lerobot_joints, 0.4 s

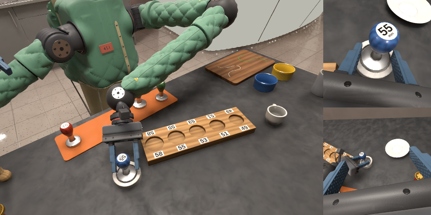R joints 2 69 50 133 -95 83 19, 525 -537 331, 87 21 -44, 23 -97 -1, 110. L joints 103 2 -105 103 38 -56 -91, 712 -369 44, 66 -52 -54, -62 -78 -1, 52. Torso joints 490. Camera 1020 -499 528, -56 51 -65, 71 71 -5
{"right_j1.pos": 2.1, "right_j2.pos": 69.4, "right_j3.pos": 50.5, "right_j4.pos": 132.7, "right_j5.pos": -94.7, "right_j6.pos": 82.6, "right_j7.pos": 19.3, "right_grip.pos": 100, "left_j1.pos": 103.4, "left_j2.pos": 1.8, "left_j3.pos": -105.4, "left_j4.pos": 103.2, "left_j5.pos": 38.0, "left_j6.pos": -55.6, "left_j7.pos": -91.0, "left_grip.pos": 48, "t1.pos": 490.2}

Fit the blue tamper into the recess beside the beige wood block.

{"right_j1.pos": 2.1, "right_j2.pos": 69.4, "right_j3.pos": 50.5, "right_j4.pos": 132.7, "right_j5.pos": -94.7, "right_j6.pos": 82.6, "right_j7.pos": 19.3, "right_grip.pos": 100, "left_j1.pos": 103.0, "left_j2.pos": 1.8, "left_j3.pos": -105.3, "left_j4.pos": 103.0, "left_j5.pos": 37.5, "left_j6.pos": -55.4, "left_j7.pos": -90.7, "left_grip.pos": 11, "t1.pos": 490.1}
